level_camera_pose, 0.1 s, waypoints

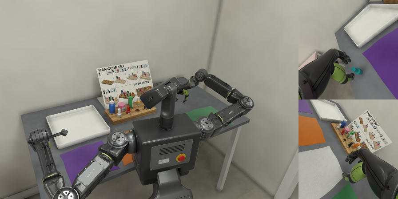R 236 785 1314, 1 100 -1, -89 1 45, 38, tips 15 20 124, 24 73 125, 6 73 125, -10 41 65, -21 39 59. L -463 860 873, 0 100 1, 48 1 -88, 39, tips 15 -20 124, 24 -74 125, 6 -74 125, -10 -40 66, -21 -39 60. Base. Camera 967, 2 51 86, 100 -5 0
R559696579501600499411501545038t500500500i500500500m500500500r500500500l500500500 L384715468500600501548501412039t500500500i500500500m500500500r500500500l500500500 B500500500

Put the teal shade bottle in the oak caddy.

R559696579501600498411501545038t500499500i500501500 L385722468500600501547501412039
